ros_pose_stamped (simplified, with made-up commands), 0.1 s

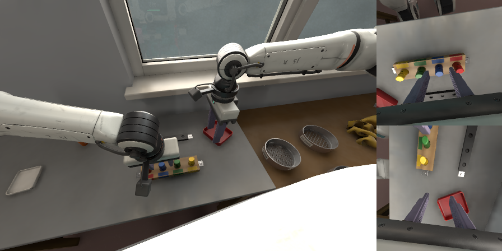R 390 -201 113, 0 0 -100, 99 -11 0, 56. L 349 13 64, 21 -2 -98, 11 99 0, 55. Base. Camera 144 -23 492, 62 -19 -76, -30 -95 0
right_pose: {position: {x: 0.3903, y: -0.2006, z: 0.1129}, orientation: {x: -0.746, y: -0.666, z: 0.000, w: 0.000}}
right_gripper: {position: 0.0563}
left_pose: {position: {x: 0.3491, y: 0.0126, z: 0.0641}, orientation: {x: 0.055, y: 0.993, z: -0.004, w: 0.104}}
left_gripper: {position: 0.0553}
base: {forward: 0.0000, left: 0.0000, turn_left: 0.000}

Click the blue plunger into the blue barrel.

right_pose: {position: {x: 0.3903, y: -0.2005, z: 0.1128}, orientation: {x: -0.746, y: -0.666, z: 0.001, w: 0.000}}
left_pose: {position: {x: 0.3492, y: 0.0131, z: 0.0650}, orientation: {x: 0.055, y: 0.993, z: -0.004, w: 0.104}}
base: {forward: -0.0001, left: 0.0000, turn_left: 0.000}
